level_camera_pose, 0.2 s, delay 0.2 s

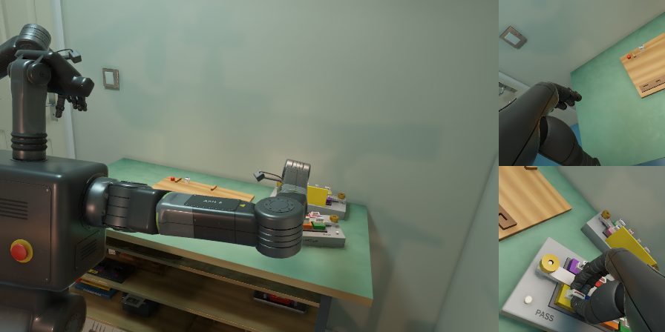R 148 514 975, 0 100 3, 5 -3 100, 7, tips 15 35 124, 25 56 126, 6 58 126, -10 43 56, -22 42 51. L -530 237 1027, 0 100 0, -14 0 -99, 96, tips 15 12 123, 21 -106 124, 4 -106 125, -13 -107 122, -28 -104 102. Base. Camera 598, 3 34 94, 100 -9 0
R537628494500600503505497600007t500500500i500500500m500500500r500500500l500500500 L367559507500600500486500401096t500500500i500500500m500500500r500500500l500500500 B500500500

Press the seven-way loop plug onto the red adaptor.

R537628494500600503505497600016t500496500i500507500m500504500r500498506l501497504
